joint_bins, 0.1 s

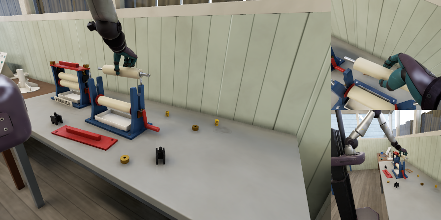R joints -7 43 11 102 -8 -13 22, 623 213 245, 13 35 -93, 99 5 16, 37, tips 15 20 124, 24 73 125, 7 73 125, -10 42 56, -22 42 51. Torso joints 827. Base. Camera 54 -357 397, 79 47 -40, 52 -85 2

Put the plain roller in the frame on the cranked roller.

123 130 124 136 134 115 126 60 128 128 128 128 128 128 128 128 128 128 128 128 128 128 128 128 128 128 128
